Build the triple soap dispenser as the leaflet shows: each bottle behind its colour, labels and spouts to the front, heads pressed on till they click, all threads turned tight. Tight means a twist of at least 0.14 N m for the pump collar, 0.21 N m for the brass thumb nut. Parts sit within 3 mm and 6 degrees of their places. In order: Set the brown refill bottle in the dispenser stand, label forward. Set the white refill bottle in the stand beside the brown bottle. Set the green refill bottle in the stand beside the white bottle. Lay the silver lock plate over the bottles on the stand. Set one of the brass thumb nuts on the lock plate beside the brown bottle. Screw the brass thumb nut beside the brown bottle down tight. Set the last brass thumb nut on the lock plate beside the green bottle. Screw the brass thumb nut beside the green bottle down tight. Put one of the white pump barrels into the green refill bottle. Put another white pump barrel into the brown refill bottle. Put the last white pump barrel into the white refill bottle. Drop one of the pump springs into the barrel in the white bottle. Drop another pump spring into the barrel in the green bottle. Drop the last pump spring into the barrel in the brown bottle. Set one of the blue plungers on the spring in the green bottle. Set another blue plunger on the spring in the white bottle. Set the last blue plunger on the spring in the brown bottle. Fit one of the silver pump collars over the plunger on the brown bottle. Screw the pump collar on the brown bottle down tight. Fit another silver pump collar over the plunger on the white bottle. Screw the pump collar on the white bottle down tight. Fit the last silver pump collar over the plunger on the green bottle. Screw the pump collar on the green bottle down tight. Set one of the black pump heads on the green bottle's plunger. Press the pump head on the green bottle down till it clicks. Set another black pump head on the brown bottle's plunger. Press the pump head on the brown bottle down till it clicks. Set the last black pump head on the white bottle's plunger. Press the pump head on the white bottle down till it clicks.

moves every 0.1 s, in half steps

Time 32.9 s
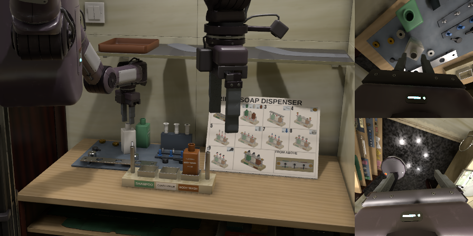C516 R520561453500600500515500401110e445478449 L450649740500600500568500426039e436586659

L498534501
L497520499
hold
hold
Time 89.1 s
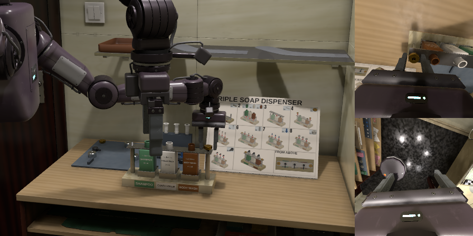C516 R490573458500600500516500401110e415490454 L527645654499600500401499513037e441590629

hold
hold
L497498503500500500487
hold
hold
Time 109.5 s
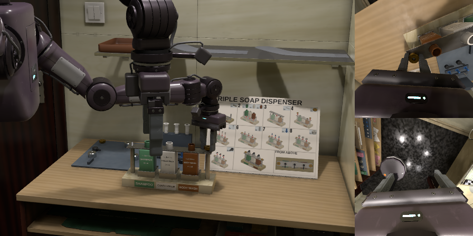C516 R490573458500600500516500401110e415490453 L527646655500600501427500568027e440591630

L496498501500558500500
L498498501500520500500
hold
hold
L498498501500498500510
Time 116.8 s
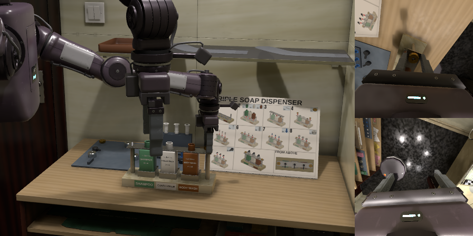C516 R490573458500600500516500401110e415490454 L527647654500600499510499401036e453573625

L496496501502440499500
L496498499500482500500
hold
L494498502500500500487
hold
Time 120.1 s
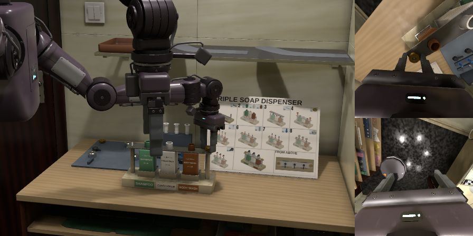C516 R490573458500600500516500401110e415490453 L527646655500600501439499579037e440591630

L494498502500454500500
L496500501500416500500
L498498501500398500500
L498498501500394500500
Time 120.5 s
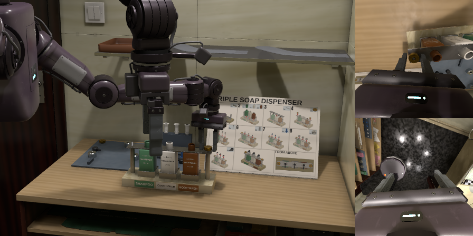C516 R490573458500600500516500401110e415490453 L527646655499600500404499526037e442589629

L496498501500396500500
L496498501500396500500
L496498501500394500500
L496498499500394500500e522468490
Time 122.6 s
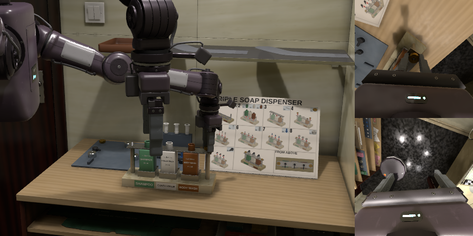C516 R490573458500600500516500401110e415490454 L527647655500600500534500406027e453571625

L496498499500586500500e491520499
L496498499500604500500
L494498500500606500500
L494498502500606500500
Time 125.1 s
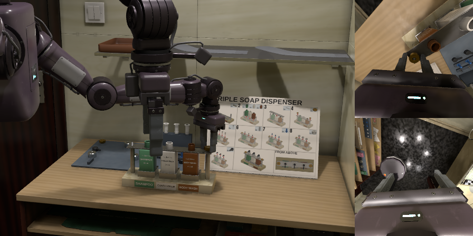C516 R490573458500600500516500401110e415490453 L527647654500600500434499575036e440591630

L496498501499414498500
L496500501500398500500
L496498501501396502500
L496498501501394502500
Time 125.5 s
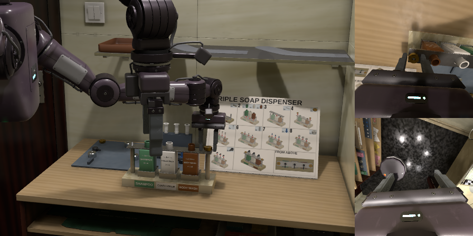C516 R490573458500600500516500401110e415490453 L527647655499600500400499506036e443588628

L496498501500396500500
L496498501500396500500e522470490
L496498501500396500500
L496498501502396499500
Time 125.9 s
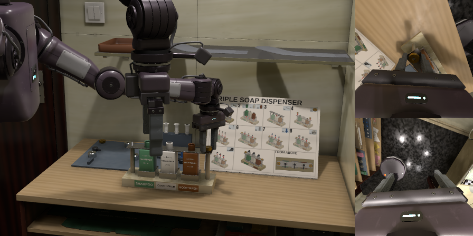C516 R490573458500600500516500401110e415490454 L527647655500600500427499432036e448582626

L496498499502394499500
L496498499500394500500
L496498501500396500500
L494496502500396500500
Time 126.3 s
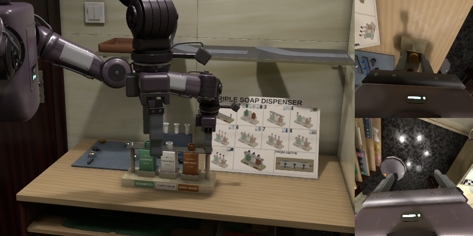C516 R490573458500600500516500401110e415490454 L527647655500600500500500400036e452574625

L494496500500402500500
L496498501500440500500
hold
hold
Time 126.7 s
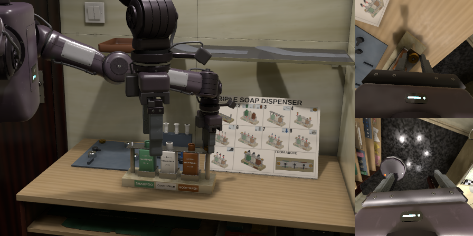C516 R490573458500600500516500401110e415490454 L527647655500600499536500407036e454570625

L494498500500500500487
hold
hold
hold
hold
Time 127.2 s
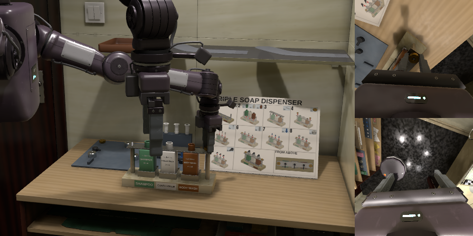C516 R490573458500600500516500401110e415490454 L527647655500600500537500407027e454570625

hold
L496498499500508500500
L496498499500546500500
L496498499499586498500e491522499
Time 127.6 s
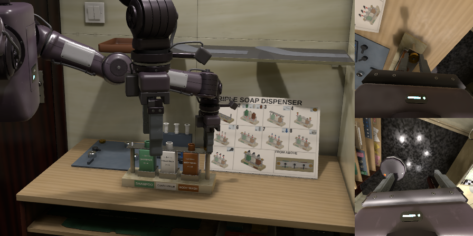C516 R490573458500600500516500401110e415490454 L527647655499600500513500401027e453571625

L496498499499602498500
L496498499500606500500
L496498501500608500500e485528506
L496498501500606500500
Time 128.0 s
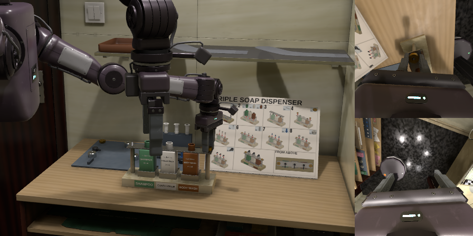C516 R490573458500600500516500401110e415490454 L527647655499600500436500423027e450578625

L496498501500606500500
L496498501500606500500
L496498501498604501500
L496498501498604501500
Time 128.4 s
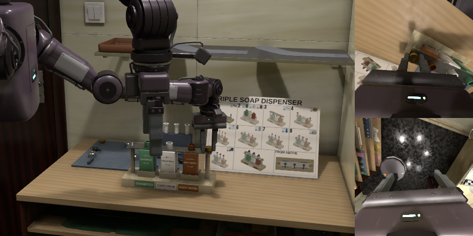C516 R490573458500600500516500401110e415490454 L527647654499600500400499493027e445585627

L496498501499606498500
L496498501499606498500
L496498501500604500500
L496498501500596500500
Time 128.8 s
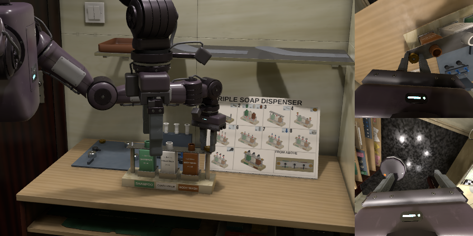C516 R490573458500600500516500401110e415490454 L527647655500600500427500568027e441591629

L496498501500560500500
L498498501500520500500
hold
hold
L498498501500498500510
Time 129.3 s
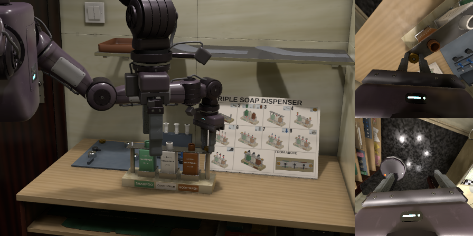C516 R490573458500600500516500401110e415490454 L527647655500600500439499580027e440591630

hold
hold
hold
hold
hold
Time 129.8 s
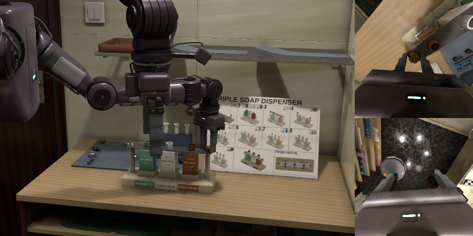C516 R490573458500600500516500401110e415490454 L527647654500600500439499579037e440591630

L494498502500476500500
L494498502500432500500
L496498501500402500500
L496498501500394500500
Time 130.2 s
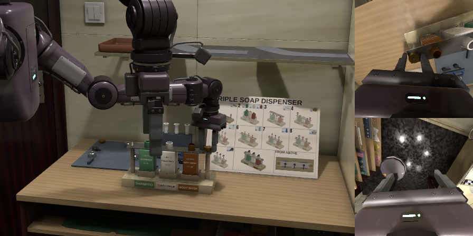C516 R490573458500600500516500401110e415490453 L527647655499600500411500545037e442589629

L496500501502394499500
L498498501502394499500
L496498501500394500500
L496498501500394500500
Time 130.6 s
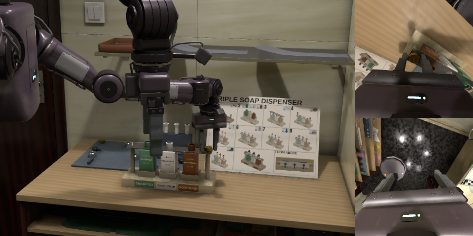C516 R490573458500600500516500401110e415490454 L527647655500600500407500464037e447583627

L496498499500394500500
L494496500500394500500
L496498499500394500500
L496498501500394500500
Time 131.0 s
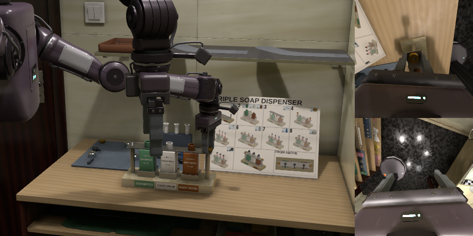C516 R490573458500600500516500401110e415490454 L527647654500600500463499407037e451575625

L494498502500418500500
L494498502500462500500
hold
hold
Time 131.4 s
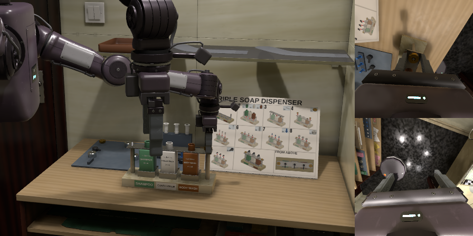C516 R490573458500600500516500401110e415490454 L527647655500600499500499400037e453572625

L496498501500500500482
hold
hold
L494498500
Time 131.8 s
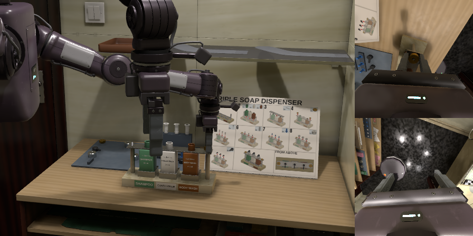C516 R490573458500600500516500401110e415490454 L527647655499600499500499400027e453572625

hold
hold
L494498500500524500500e496510499
L494498500500562500500
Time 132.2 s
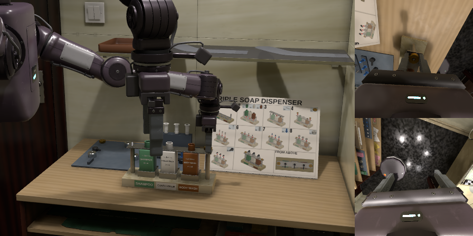C516 R490573458500600500516500401110e415490453 L527647655499600500486499401027e452573625

L494498500500588500500
L494498500500596500500
L494498502500598500500
L494498502499596498500
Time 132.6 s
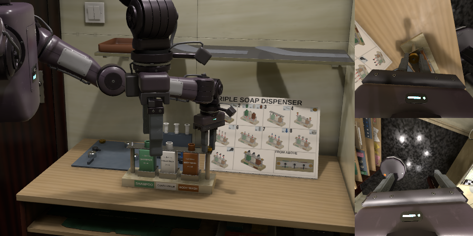C516 R490573458500600500516500401110e414490453 L527647654499600500423500436027e450579625

L494498502499596498500
L494498502500596500500
L495498504500596500500
L497498503500596500500
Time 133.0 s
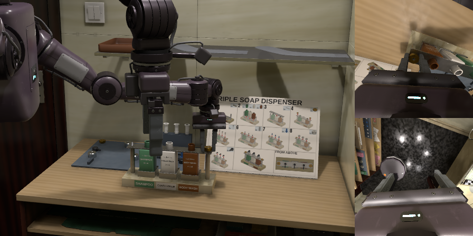C516 R490573458500600500516500401110e415490454 L527647654500600500400500506027e445586627

L497498503500596500500
L497498503500598500500
L496498501500598500500
L496498501500598500500
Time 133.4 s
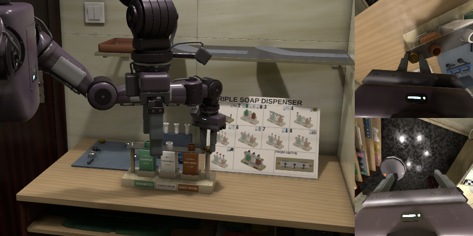C516 R490573458500600500516500401110e415490454 L527647655500600501430499572027e441590629

L496498501500576500500
L496498501500536500500
L496498501500508500490
hold
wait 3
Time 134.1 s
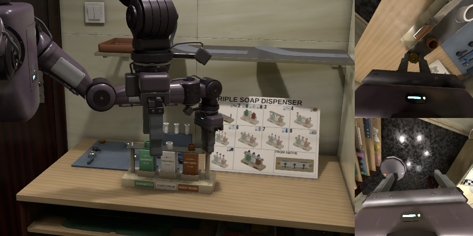C516 R490573458500600500516500401110e415490454 L527647655500600501450499587026e439592630

hold
L498498501500514500500
L498498501500526500500
L496498501500520500500
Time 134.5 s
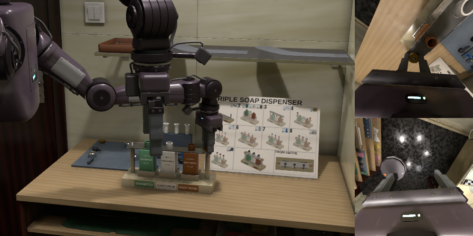C516 R490573458500600500516500401110e415490454 L527647655500600501459499591026e439592630

hold
hold
L496498501500504500510
hold
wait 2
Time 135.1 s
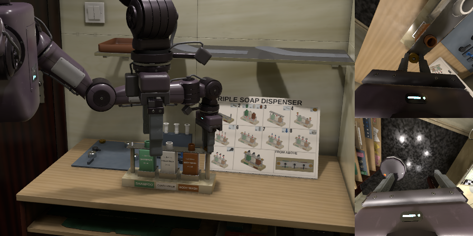C516 R490573458500600500516500401110e415490454 L527647655500600501460499592030e439592630

hold
hold
L498498501500478500500
L498498501500434500500
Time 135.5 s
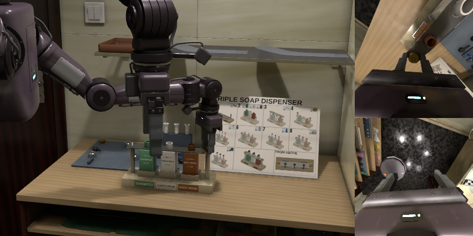C516 R490573458500600500516500401110e415490454 L527647655500600501454499589036e440592630

L496500499500404500500
L496500501500396500500
L496498501500396500500
L496498501500396500500
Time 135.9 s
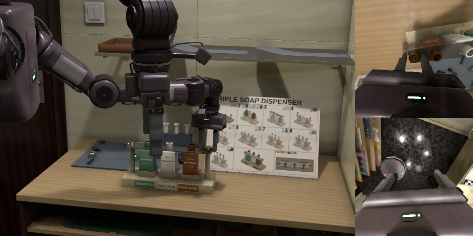C516 R490573458500600500516500401110e415490454 L527647655499600500405499532036e443588628

L496498501500420500500
L496498501500462500500
L494498502
hold
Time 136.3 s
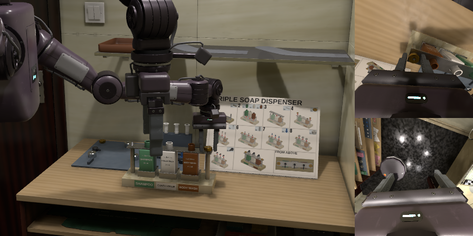C516 R490573458500600500516500401110e415490454 L527647654499600500400499495036e445586627

hold
hold
L496482501
L495466504
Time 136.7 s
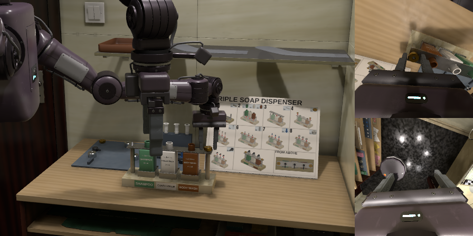C516 R490573458500600500516500401110e415490454 L527644655499600500400499495036e445586628

L485466516502502499500
L471474530503502497500
L452488550505504496500
L439504565507506495500
